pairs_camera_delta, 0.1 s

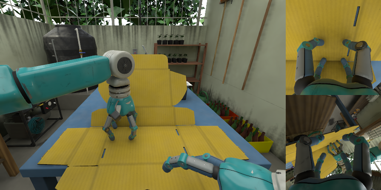R 65 155 218, -65 34 68, -55 -83 -11, 63, tips 0 -38 123, 38 0 123, 0 38 123, -39 0 123. L -66 117 413, 0 93 37, -67 27 -69, 63, tips 0 39 123, 39 0 123, 0 -38 122, -39 0 122. Base. Head 0 22. Camera 278, 0 -93 -38

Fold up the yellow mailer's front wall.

R: position x=-14 y=+18 z=+15 rotation rx=-2.7 ry=+4.3 rz=-1.8 grip=+1 thumb thumb_x=+0 thumb_y=-1 thumb_z=+0 index index_x=+0 index_y=+0 index_z=+0 middle middle_x=+0 middle_y=+0 middle_z=+0 ring ring_x=+0 ring_y=+0 ring_z=+0 | L: position x=-1 y=+9 z=+2 rotation rx=-0.6 ry=-0.2 rz=+0.4 grip=+2 thumb thumb_x=+0 thumb_y=+1 thumb_z=+0 index index_x=+1 index_y=+0 index_z=+1 middle middle_x=+0 middle_y=-2 middle_z=+1 ring ring_x=+0 ring_y=+0 ring_z=+1 | head pan=-0.2 tilt=+0.0
